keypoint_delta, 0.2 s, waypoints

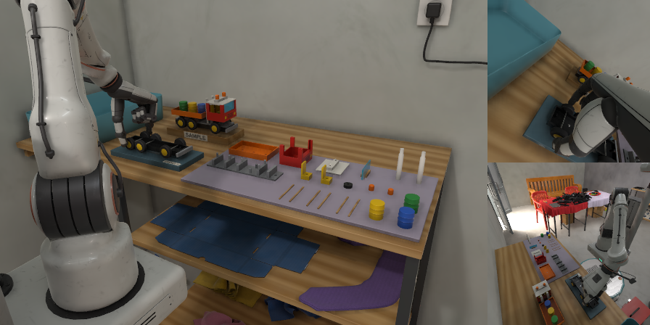R -350 404 1167, 1 100 2, 51 -2 86, 57, tips 21 12 177, 21 120 178, 9 63 94, -14 59 83, -31 57 75. Base. Camera 465, -1 40 92, 100 3 0

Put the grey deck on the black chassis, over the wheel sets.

R509474495503500504499500496t500503500i500496500m499499512r500498511l501498509 B500500500
